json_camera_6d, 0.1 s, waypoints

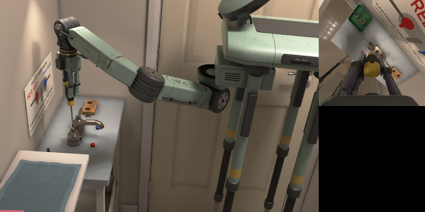R -338 -60 1512, -6 87 49, -69 -39 61, 31. Camera 954, 6 -87 -49
{"arm": {"position": [-0.338, -0.060, 1.512], "rotation": [-0.717, 0.301, -0.629, -0.694, -0.389, 0.606], "gripper": 0.031}}

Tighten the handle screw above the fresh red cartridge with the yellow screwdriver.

{"arm": {"position": [-0.335, -0.060, 1.510], "rotation": [0.117, 0.494, -0.862, -0.991, 0.000, -0.135], "gripper": 0.021}}
